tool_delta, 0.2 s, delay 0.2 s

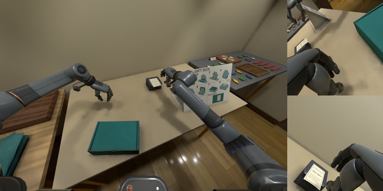R 149 403 575, -14 87 47, -28 -49 83, 34, tips 17 22 124, 26 72 125, 6 72 125, -15 72 121. L -259 466 433, -14 99 -2, -97 -14 -20, 22, tips 17 -28 124, 25 -66 124, 6 -66 124, -14 -66 121. Base. Head 0 45. Camera 1380, 0 71 71, 100 0 0

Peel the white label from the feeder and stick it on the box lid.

R506495557467499502499t500500500i500500500r500500500 L500500500500500500501t500500500i500500500m500500500r500500500 B500500500
